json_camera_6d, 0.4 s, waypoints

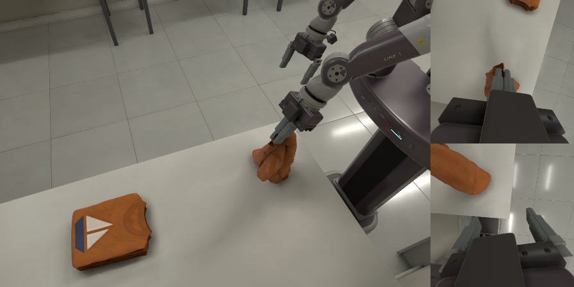R 273 -247 945, -29 70 65, -56 -68 48, 94. L 168 -16 734, -45 66 61, -45 -75 49, 5. Base. Camera 1732, 0 -58 -82
{"right": {"position": [0.273, -0.247, 0.945], "rotation": [-0.774, 0.223, -0.592, -0.560, -0.677, 0.478], "gripper": 0.094}, "left": {"position": [0.168, -0.016, 0.734], "rotation": [-0.775, 0.055, -0.629, -0.447, -0.752, 0.485], "gripper": 0.005}, "base": [0.000, 0.000, 0.000]}

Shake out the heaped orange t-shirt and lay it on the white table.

{"right": {"position": [0.274, -0.247, 0.945], "rotation": [-0.774, 0.223, -0.592, -0.560, -0.678, 0.477], "gripper": 0.094}, "left": {"position": [0.172, -0.051, 0.649], "rotation": [-0.727, -0.116, -0.676, -0.350, -0.786, 0.511], "gripper": 0.000}, "base": [0.000, 0.000, 0.000]}
